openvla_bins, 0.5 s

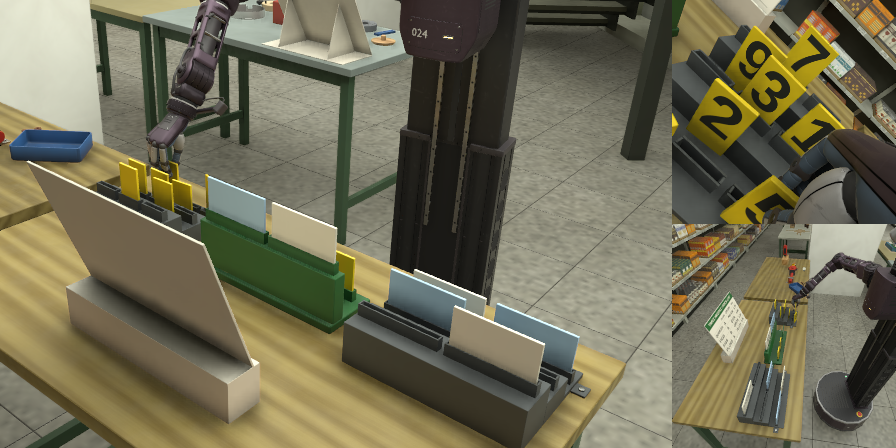R -348 -112 1613, -5 89 46, -58 35 -73, 1, tips 12 32 104, 18 46 105, 3 46 105, -9 34 55, -18 33 50. Base. Camera 731, 4 -89 -46

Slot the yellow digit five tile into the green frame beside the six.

158 99 77 128 128 128 0 128 128 128 128 128 128 128 128 128 128 128 128 128 128 128 128 128 128
